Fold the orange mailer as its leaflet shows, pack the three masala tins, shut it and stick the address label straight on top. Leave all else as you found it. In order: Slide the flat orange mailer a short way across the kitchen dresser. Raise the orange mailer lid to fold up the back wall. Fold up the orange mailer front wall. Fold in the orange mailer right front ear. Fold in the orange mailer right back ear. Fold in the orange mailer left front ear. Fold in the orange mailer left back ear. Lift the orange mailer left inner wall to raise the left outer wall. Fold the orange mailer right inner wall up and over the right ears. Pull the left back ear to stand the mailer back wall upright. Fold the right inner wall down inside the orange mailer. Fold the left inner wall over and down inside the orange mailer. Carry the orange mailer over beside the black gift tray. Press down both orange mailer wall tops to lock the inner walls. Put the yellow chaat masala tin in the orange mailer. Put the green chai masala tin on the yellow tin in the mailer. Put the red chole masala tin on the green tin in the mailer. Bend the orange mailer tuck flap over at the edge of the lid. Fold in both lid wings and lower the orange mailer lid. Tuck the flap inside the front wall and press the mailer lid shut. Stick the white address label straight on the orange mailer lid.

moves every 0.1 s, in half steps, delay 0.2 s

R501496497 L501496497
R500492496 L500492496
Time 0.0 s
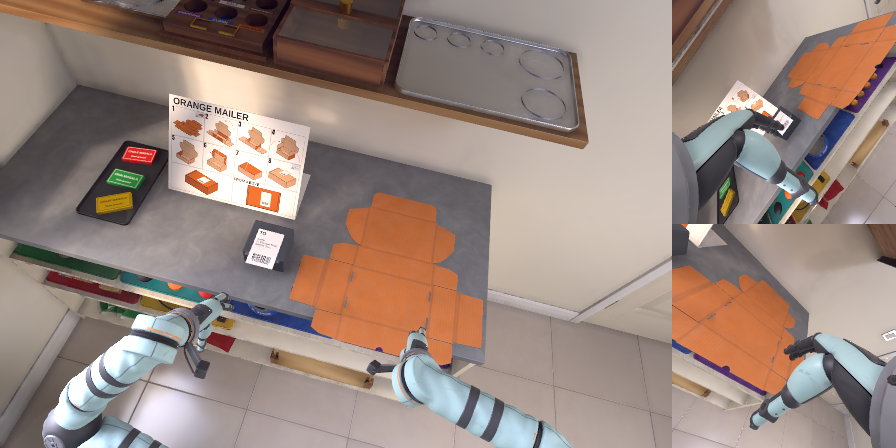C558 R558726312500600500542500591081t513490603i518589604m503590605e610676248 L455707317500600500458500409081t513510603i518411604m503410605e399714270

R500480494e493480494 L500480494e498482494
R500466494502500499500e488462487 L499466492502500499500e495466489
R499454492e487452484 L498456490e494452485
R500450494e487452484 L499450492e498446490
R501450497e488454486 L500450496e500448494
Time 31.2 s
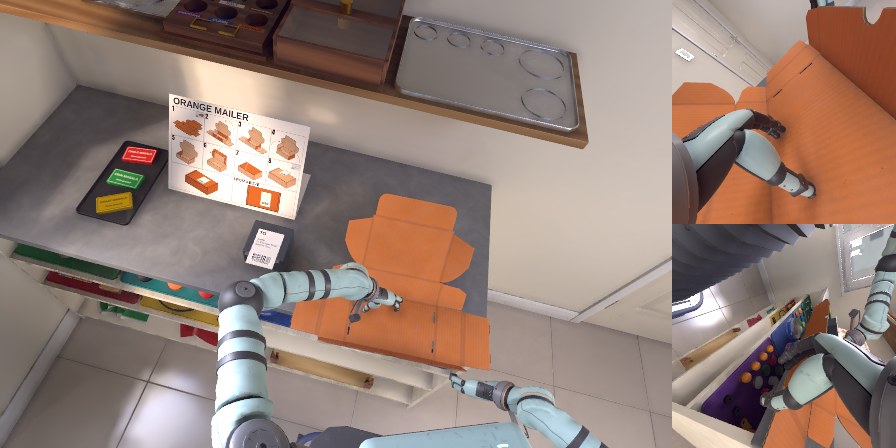C558 R607771307508590543402500519045t512510605i518568605m504568605e669711230 L553772355502600501401502488076t513505605i518416605m504416605e467702328

hold
R511484532495504498500
R518470566488506496500
R505466576485504495500 Lm501502501
R485468575483504496500
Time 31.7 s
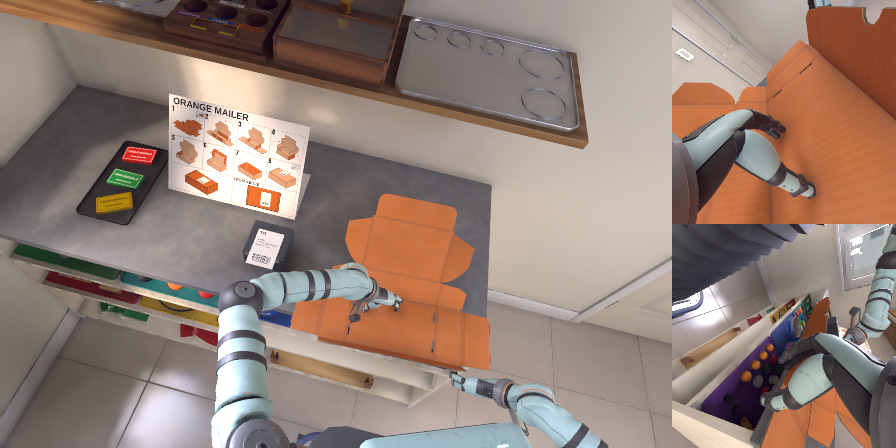C558 R608770310509590542402501520045t512510605i518568605m504568605e669711233 L553772355502600502401502488076t513505604i518416605m503416605e467702328

R460470566484504498500m499500500
R439478553484502498500
R425488533483502500500
R418498512484502502500 Lm500501501
R420508489484500502500
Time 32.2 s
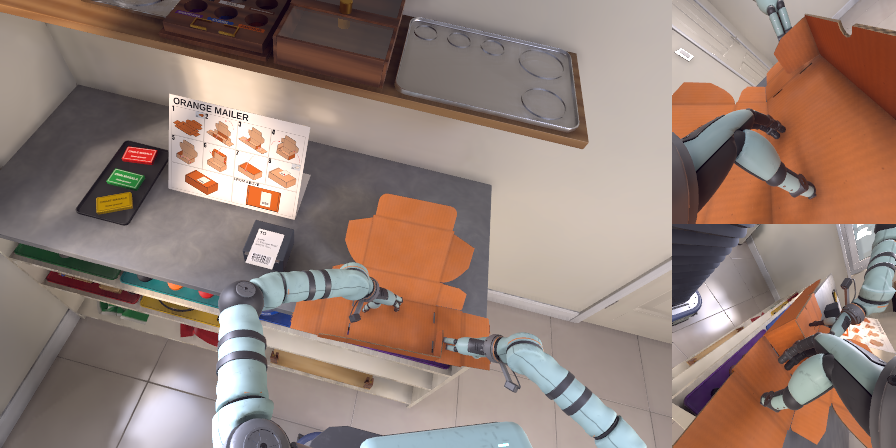C558 R602763328513595527403507522045t512510605i518568605m504568605e663711257 L553772356501600501401502488076t513505604i518416605m504417605e467702328

R435512479484500502500 Lt499499500
R492500497498500501500
R550486516513500499500i500501500
R577486510518500497500
R585494491518500497500
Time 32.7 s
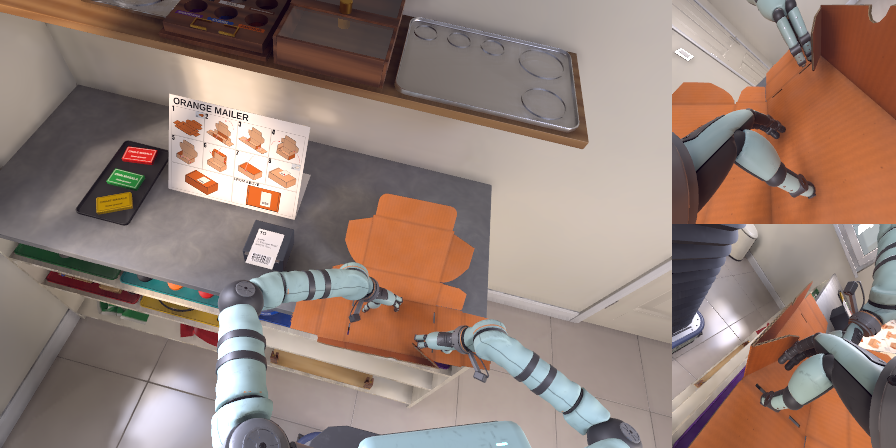C558 R587764328512598515403509522045t512510605i518567605m503568605e656714268 L553772355501600501401501488076t513505604i518416605m503416605e467701328

R581504471517498500500
R572510464514500503500
R559508502501518508500
R550504549485536517500 Lm501502502
R547502572479544522500
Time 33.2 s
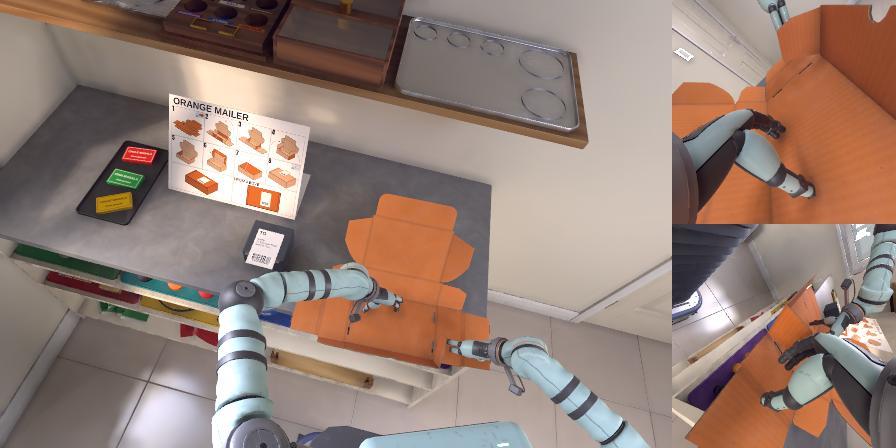C558 R608764325512594531403505523045t512510605i518568605m503568605e666709250 L553772355501600501401501488076t512505604i518416605m503416605e467701328

R545502574479546522500 Lt501499501
R545502574479546522500
R544502575482546520500
R531508580488538513500
R516514586493530505500
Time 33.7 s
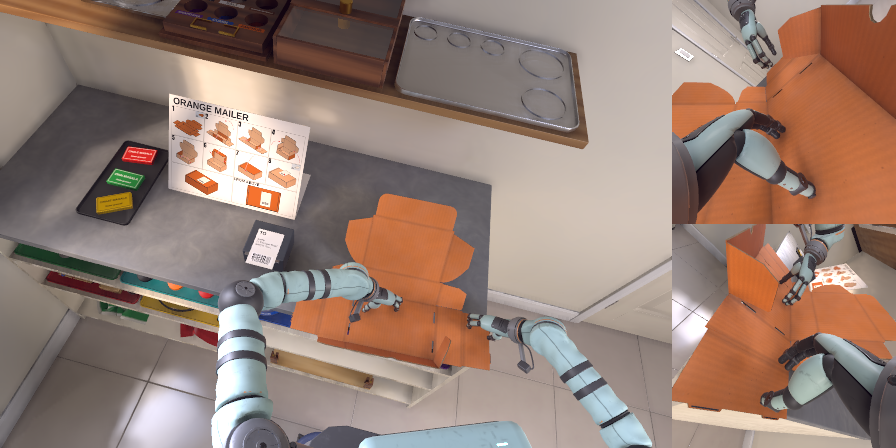C558 R622765342501600510419495559045t512510605i518568605m503568605e663710258 L553772356502600501401502488076t513505605i518416605m504416605e467701328

R502518590498526501500
R487518585500522500500
R454514557501514497500 Lt500500499
R431508522
R456498477500490496500 Lm500501501
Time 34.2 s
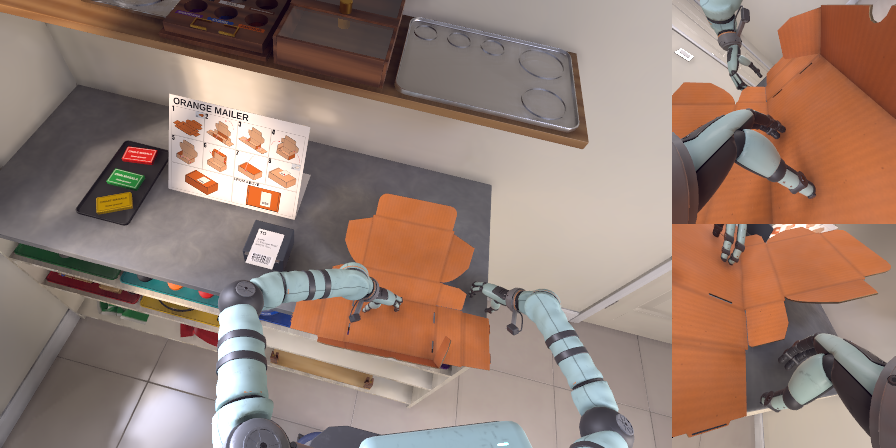C558 R625770365495600504440494580045t512510605i518568605m503568605e651714275 L553772356501600501401502488076t513505605i518416605m504416605e467701328

R494488442497476493500
R501476433496470491500
R486468434495468489500
R467462445494468490500
R448460458494470491500
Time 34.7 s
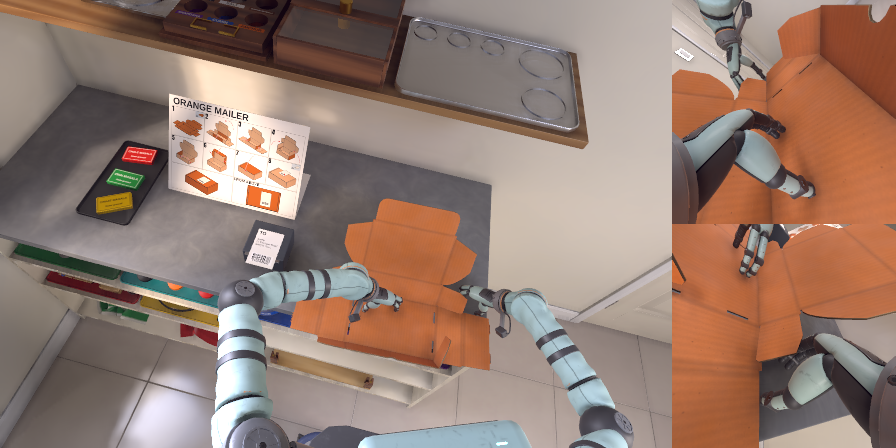C558 R617769358501600502431499572045t512510605i518569605m503568605e653713273 L553772355501600501401502488077t513505604i518416605m503416605e467701328

R433464473497472493500 Lt500499501
R426474487499474492500
R424490505500482496500
R426504519501492497500
R433518532504496498500
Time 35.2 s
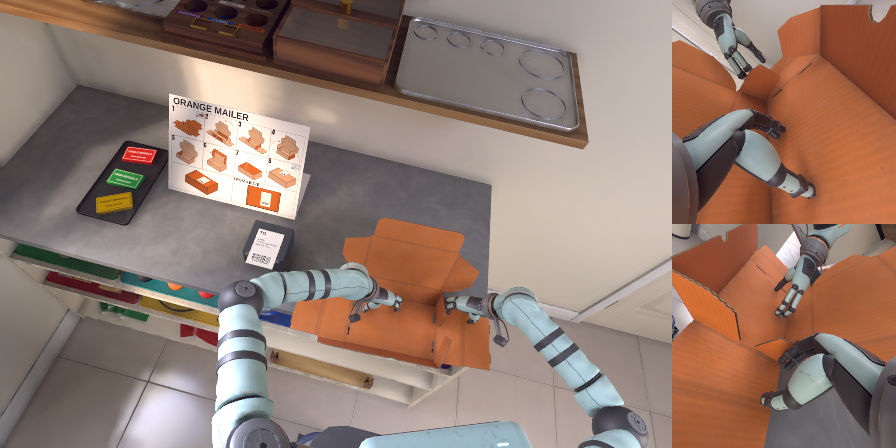C558 R605760348509600501415507553045t512510605i518568605m503568605e654708274 L553772355501600501401502488076t513505604i518416605m503416605e467701328

R450522536504498498500m501501500
R493500505
R540476471498500501500
R569476463497502503500m500501500 Lm500502502
R580490474497506503500
